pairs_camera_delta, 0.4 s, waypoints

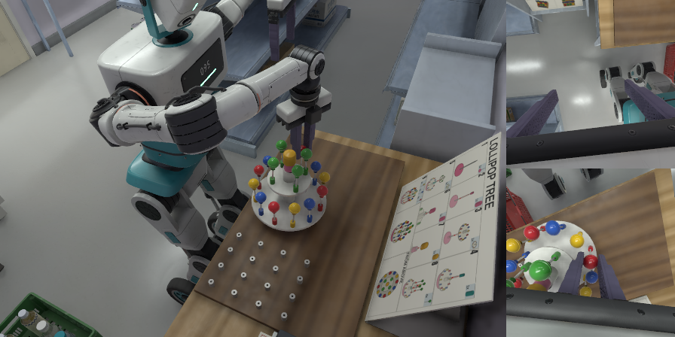R 128 -47 945, 6 68 73, 83 -44 34, 26. L 93 -385 1128, 6 68 73, -40 69 -61, 128. Base. Camera 823, -6 -68 -73

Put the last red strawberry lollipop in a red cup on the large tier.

R: position x=+2 y=+6 z=+5 grip=-5 | L: position x=+0 y=+0 z=+0 | base forward=+0 left=+0 turn_left=+0.0
